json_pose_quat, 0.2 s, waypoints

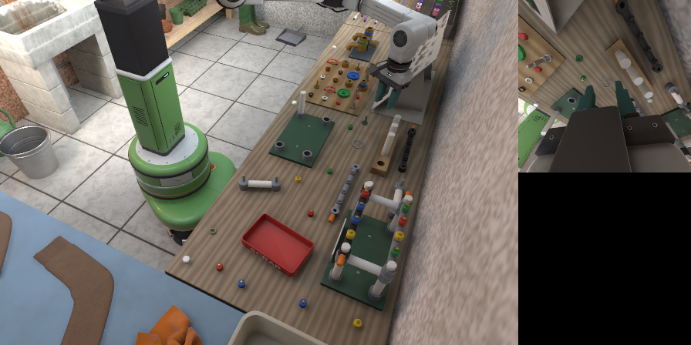R 866 65 160, -1 -1 -100, 86 -50 -1, 39. Base. Camera 895 -963 837, -29 61 -74, 90 43 1
{"arm": {"position": [0.866, 0.065, 0.160], "rotation": [0.001, -0.867, -0.499, 0.008], "gripper": 0.039}, "base": [0.000, 0.000, 0.000]}

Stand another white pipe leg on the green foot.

{"arm": {"position": [0.906, 0.068, 0.150], "rotation": [0.001, -0.867, -0.499, 0.004]}}
